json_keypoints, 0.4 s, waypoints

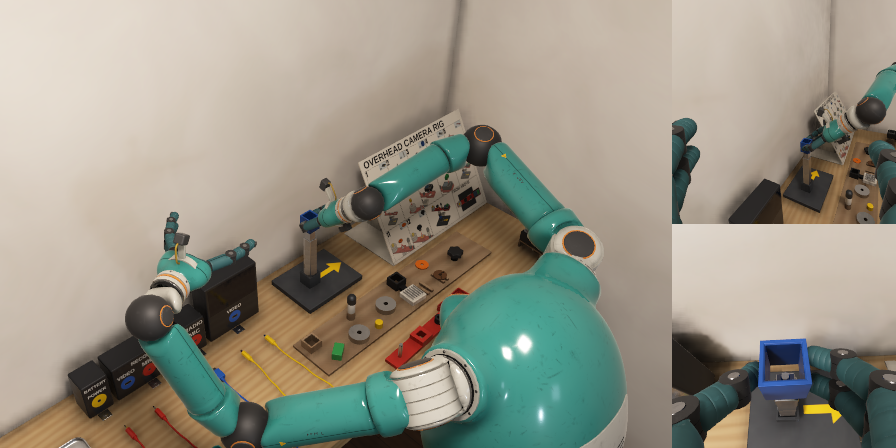R 597 -31 225, 76 -1 -65, 0 -100 1, 29, tips 0 -23 145, 12 23 146, -12 23 146. L 466 343 472, 50 -87 -7, -87 -49 -11, 126, tips 0 75 145, 12 -74 147, -12 -74 147. Base. Camera -394 899 1297, 55 -56 -62, -70 -71 2
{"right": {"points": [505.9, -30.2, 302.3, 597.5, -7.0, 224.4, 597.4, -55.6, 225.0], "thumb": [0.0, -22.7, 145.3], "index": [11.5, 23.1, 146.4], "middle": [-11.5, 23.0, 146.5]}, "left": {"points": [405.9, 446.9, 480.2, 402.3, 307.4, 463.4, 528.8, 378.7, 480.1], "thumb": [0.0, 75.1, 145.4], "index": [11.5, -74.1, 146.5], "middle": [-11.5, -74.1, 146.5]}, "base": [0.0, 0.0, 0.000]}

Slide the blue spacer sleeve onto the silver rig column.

{"right": {"points": [504.6, -29.1, 215.0, 596.3, -13.3, 137.3, 596.2, -47.2, 137.7], "thumb": [0.0, -6.6, 139.9], "index": [11.5, 10.2, 142.4], "middle": [-11.5, 10.0, 142.5]}, "left": {"points": [405.8, 446.9, 480.5, 402.1, 307.5, 463.7, 528.6, 378.7, 480.5]}, "base": [-0.1, 0.0, 0.000]}
